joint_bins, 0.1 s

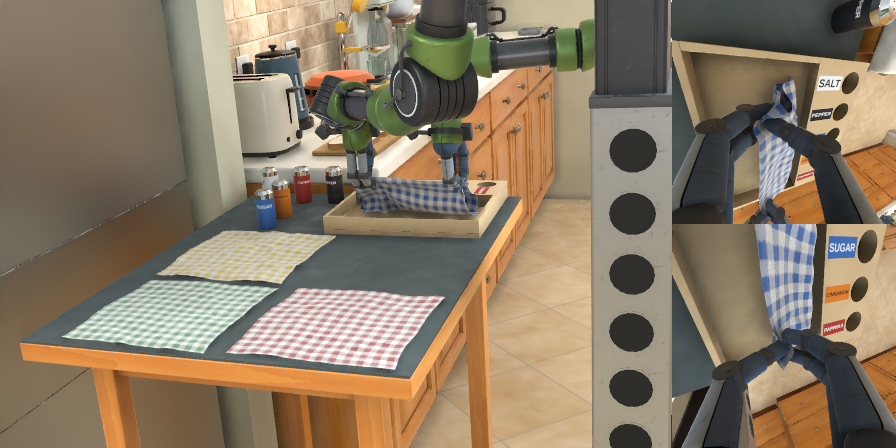R joints -10 -37 125 17 -85 100, 222 -216 86, 0 -38 -92, 0 -92 38, 0, tips 0 -3 141, 12 6 144, -12 8 143. L joints -43 10 78 56 -51 110, 404 -230 91, 1 -37 -93, 0 -93 37, 0, tips 0 -11 138, 12 -20 145, -12 -18 145. Torso joints 807. Base. Camera -188 1393 525, 37 -88 -29, -93 -36 -9

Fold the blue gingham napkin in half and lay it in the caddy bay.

127 129 125 131 130 129 0 128 128 128 128 128 128 128 128 128 129 127 127 130 128 125 0 128 128 128 128 128 128 128 128 128 128 128 128 128
